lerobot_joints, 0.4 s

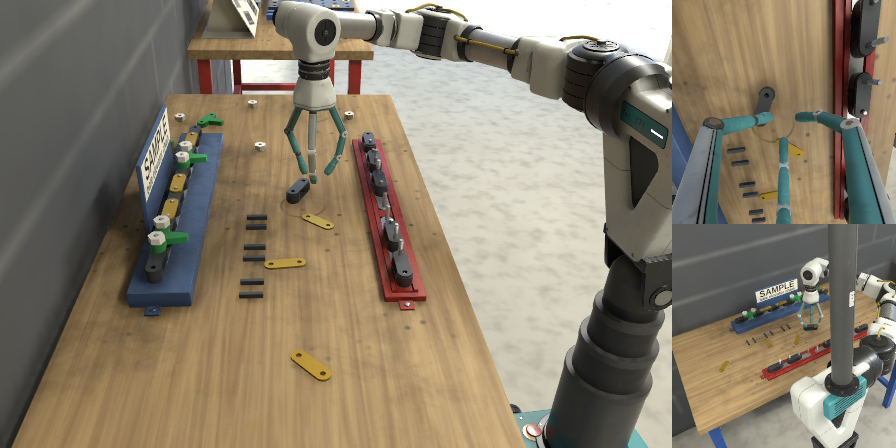R joints 91 64 -74 92 -91 102 72, 541 -343 66, -2 1 -100, -72 70 2, 40, tips 0 -26 200, 23 13 199, -23 13 199. Torso joints 272. Base. Camera 713 795 666, -16 -83 -53, -98 17 3
{"j1.pos": 91.0, "j2.pos": 63.7, "j3.pos": -74.3, "j4.pos": 91.9, "j5.pos": -91.0, "j6.pos": 101.9, "j7.pos": 71.9, "grip.pos": 23, "thumb_x.pos": 0.0, "thumb_y.pos": -26.2, "thumb_z.pos": 199.7, "index_x.pos": 22.7, "index_y.pos": 13.1, "index_z.pos": 199.2, "middle_x.pos": -23.2, "middle_y.pos": 12.8, "middle_z.pos": 199.2, "t1.pos": 272.0, "forward.pos": 0.0, "left.pos": 0.0, "turn_left.pos": 0.0}

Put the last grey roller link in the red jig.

{"j1.pos": 90.1, "j2.pos": 59.1, "j3.pos": -74.9, "j4.pos": 83.5, "j5.pos": -94.3, "j6.pos": 99.9, "j7.pos": 74.1, "grip.pos": 23, "thumb_x.pos": 0.0, "thumb_y.pos": -26.2, "thumb_z.pos": 199.7, "index_x.pos": 22.8, "index_y.pos": 13.1, "index_z.pos": 199.2, "middle_x.pos": -23.3, "middle_y.pos": 12.9, "middle_z.pos": 199.1, "t1.pos": 272.0, "forward.pos": 0.1, "left.pos": 0.1, "turn_left.pos": 0.0}
